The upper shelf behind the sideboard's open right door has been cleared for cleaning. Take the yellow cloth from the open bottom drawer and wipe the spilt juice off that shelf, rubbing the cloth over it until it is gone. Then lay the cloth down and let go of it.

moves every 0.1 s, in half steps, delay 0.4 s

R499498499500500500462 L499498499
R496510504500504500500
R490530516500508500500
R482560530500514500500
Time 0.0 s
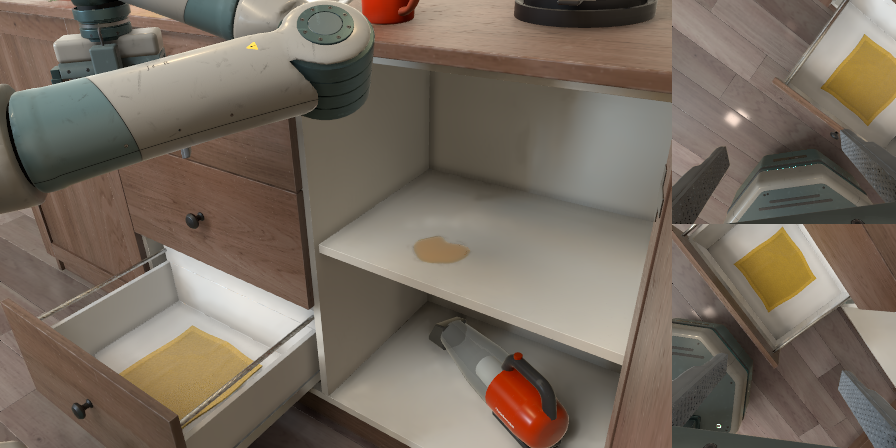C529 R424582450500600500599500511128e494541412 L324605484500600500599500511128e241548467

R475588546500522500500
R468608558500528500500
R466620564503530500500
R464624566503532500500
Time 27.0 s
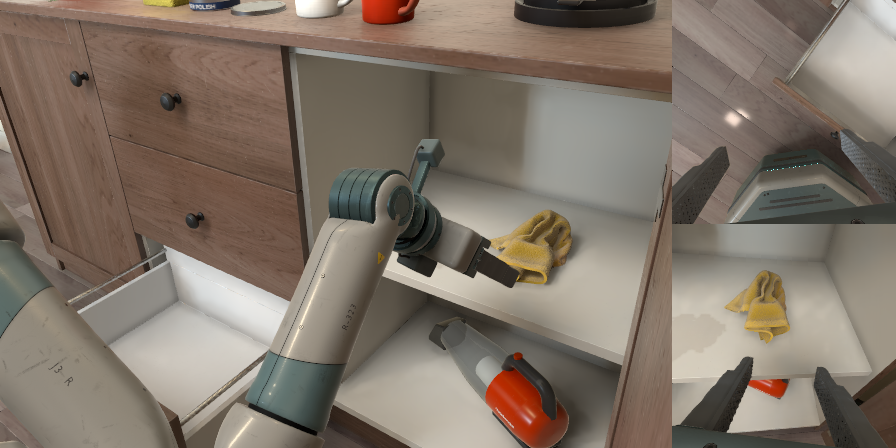C529 R544616420558565548565499424071e462619331 L324605484500600500599500511128e241548467

done
